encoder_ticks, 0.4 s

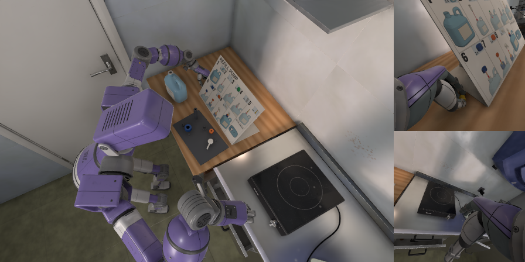R joints 114 51 -35 112 -109 115 -136, 490 -248 1157, 0 0 -100, 100 0 0, 96, tips 15 -12 123, 21 106 124, 4 106 125, -13 107 122. L joints 111 92 -110 69 153 -45 -54, 417 563 821, 3 -34 -94, -100 3 -4, 7, tips 15 -33 124, 24 -56 126, 6 -56 125, -10 -41 59. Torso joints 372. Base. Camera 412 -323 1870, -4 46 -88, 100 0 -5
3345,2630,1652,3321,807,3360,495,96,15,-12,123,21,106,124,4,106,125,-13,107,122,3315,3098,791,2829,3784,1540,1438,7,15,-33,124,24,-56,126,6,-56,125,-10,-41,59,372,0,0,2048

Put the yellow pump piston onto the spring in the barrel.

3345,2630,1652,3321,807,3360,495,96,15,-12,123,21,106,124,4,106,125,-13,107,122,3307,3090,787,2769,3821,1496,1393,0,15,-40,122,23,-52,125,6,-53,124,-10,-42,59,372,0,0,2048
